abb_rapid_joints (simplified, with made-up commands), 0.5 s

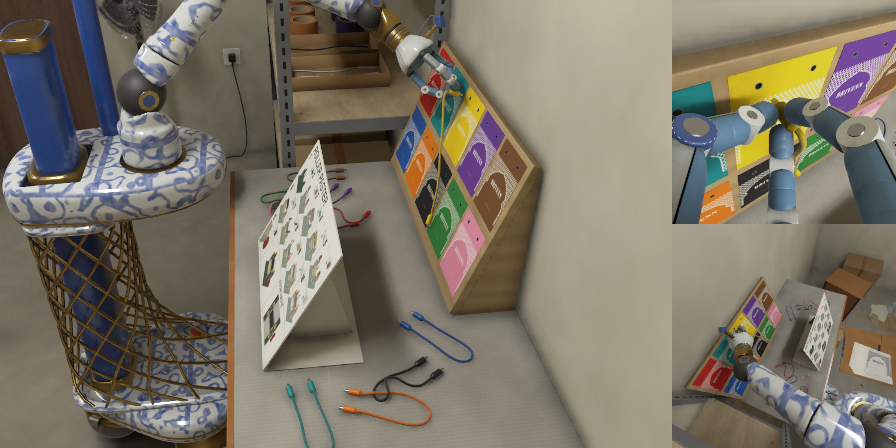R joints -24 40 -34 78 140 -29 -5, 754 -124 347, 63 -58 -52, -72 -68 -12, 8, tips 0 -13 146, 11 3 149, -11 4 149. Torso joints 583. Base. Camera 328 -1496 963, 10 81 -57, 99 -12 -1
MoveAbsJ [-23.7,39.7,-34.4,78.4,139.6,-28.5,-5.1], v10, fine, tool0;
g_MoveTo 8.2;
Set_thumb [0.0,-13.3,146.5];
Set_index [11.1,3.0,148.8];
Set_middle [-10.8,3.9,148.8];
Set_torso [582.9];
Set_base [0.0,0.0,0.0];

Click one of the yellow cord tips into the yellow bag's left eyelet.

MoveAbsJ [-22.4,41.3,-32.8,75.0,140.5,-30.1,-6.1], v30, fine, tool0;
g_MoveTo 0.0;
Set_index [-0.7,2.3,144.2];
Set_middle [0.9,1.6,143.4];
Set_base [0.0,-0.1,0.0];
